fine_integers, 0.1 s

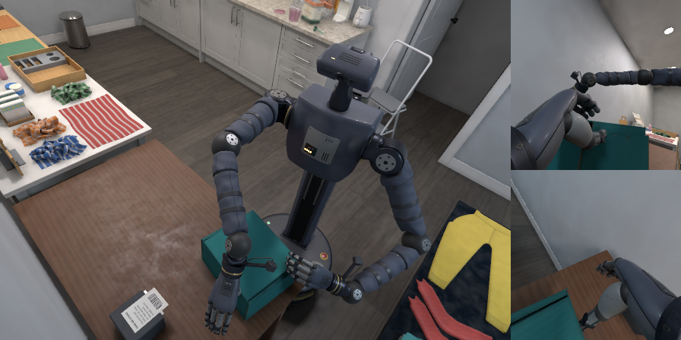R 704 37 127, 0 0 -100, 95 31 0, 96, tips 15 -12 123, 21 105 124, 4 106 125, -13 107 122, -28 104 102. L 455 117 166, -9 -99 -15, -63 17 -76, 35, tips 15 -22 124, 21 -72 125, 4 -72 126, -12 -71 122, -27 -75 109. Base. Camera 993 201 1057, -63 -32 -71, -55 83 11
70444,3738,12712,-18369,-25451,50,9600,1482,-1183,12311,2118,10530,12401,408,10633,12504,-1268,10664,12182,-2785,10443,10210,45509,11669,16562,6203,-19668,16439,3476,1464,-2195,12408,2086,-7166,12524,415,-7176,12558,-1211,-7141,12181,-2719,-7481,10926,0,0,0

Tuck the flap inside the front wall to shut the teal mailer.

70456,3721,12696,-18374,-25441,50,9600,1495,-1262,12318,2128,10533,12407,412,10650,12502,-1257,10559,12109,-2730,10359,10254,45470,11486,15894,6064,-19657,16486,3463,1458,-2197,12443,2083,-7172,12522,418,-7183,12555,-1214,-7097,12170,-2764,-7393,10937,-7,-1,1
